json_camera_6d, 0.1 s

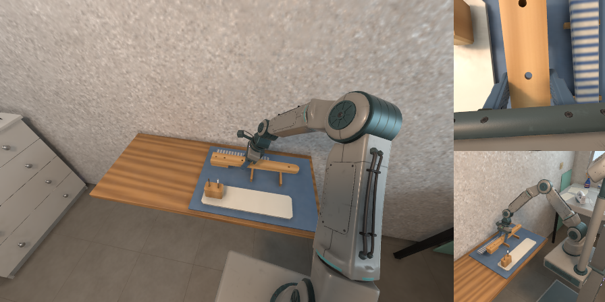R 79 53 855, -37 59 72, 19 -71 68, 49. Base. Camera 771, 0 -69 -72
{"arm": {"position": [0.079, 0.053, 0.855], "rotation": [-0.912, -0.383, -0.149, 0.185, -0.707, 0.683], "gripper": 0.049}, "base": [0.000, 0.000, 0.000]}

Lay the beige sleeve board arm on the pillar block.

{"arm": {"position": [0.071, 0.040, 0.806], "rotation": [-0.912, -0.383, -0.149, 0.186, -0.707, 0.682], "gripper": 0.039}, "base": [0.000, 0.000, 0.000]}
